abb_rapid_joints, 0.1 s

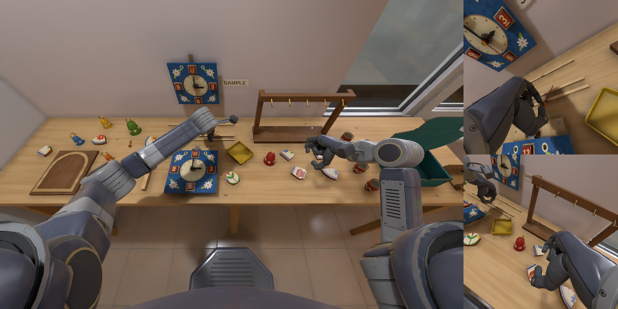R joints 86 35 -67 111 62 -82 0, 435 -271 990, 0 35 -94, 98 16 6, 19, tips 17 23 107, 17 71 108, 6 44 74, -10 40 66, -22 39 59. L joints 21 55 -74 75 19 -77 63, 605 94 908, 0 1 -100, -98 -22 0, 0, tips 18 -35 106, 19 -56 108, 7 -44 67, -10 -41 59, -21 -40 53. Torso joints 637. Base. Head 0 55. Camera 106 -1 1488, 57 0 -82, 0 -100 0
T_ROB_R: MoveAbsJ [86.1,35.5,-67.1,111.3,61.6,-82.1,-0.1], vmax, fine, tool0;
T_ROB_R: g_MoveTo 19.3;
T_ROB_R: Set_thumb [17.1,23.1,106.6];
T_ROB_R: Set_index [16.8,70.9,107.9];
T_ROB_R: Set_middle [6.4,43.9,73.8];
T_ROB_R: Set_ring [-10.0,40.2,66.1];
T_ROB_R: Set_little [-21.6,39.1,59.4];
T_ROB_L: MoveAbsJ [21.1,55.3,-74.2,75.5,19.4,-76.6,63.4], vmax, fine, tool0;
T_ROB_L: g_MoveTo 0.2;
T_ROB_L: Set_thumb [17.9,-35.0,106.1];
T_ROB_L: Set_index [18.6,-56.4,107.9];
T_ROB_L: Set_middle [6.8,-44.1,66.6];
T_ROB_L: Set_ring [-10.4,-41.4,58.8];
T_ROB_L: Set_little [-21.3,-40.4,53.4];
Set_torso [637.2];
Set_base [0.0,0.0,0.0];
Set_head [-0.1,54.9];

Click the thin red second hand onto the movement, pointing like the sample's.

T_ROB_R: MoveAbsJ [86.1,35.4,-67.1,111.3,61.6,-82.0,-0.1], vmax, fine, tool0;
T_ROB_R: g_MoveTo 19.8;
T_ROB_R: Set_thumb [17.1,23.1,106.7];
T_ROB_R: Set_index [16.8,70.9,108.0];
T_ROB_R: Set_middle [6.4,43.9,73.9];
T_ROB_R: Set_ring [-10.2,40.3,65.6];
T_ROB_R: Set_little [-21.1,39.1,58.6];
T_ROB_L: MoveAbsJ [26.8,54.9,-76.7,79.9,23.7,-71.6,54.2], vmax, fine, tool0;
T_ROB_L: g_MoveTo 0.4;
T_ROB_L: Set_thumb [18.5,-37.9,104.8];
T_ROB_L: Set_index [19.0,-54.3,106.8];
T_ROB_L: Set_middle [6.8,-44.2,66.3];
T_ROB_L: Set_ring [-9.9,-41.3,58.5];
T_ROB_L: Set_little [-20.7,-40.4,53.4];
Set_base [0.0,0.2,0.0];
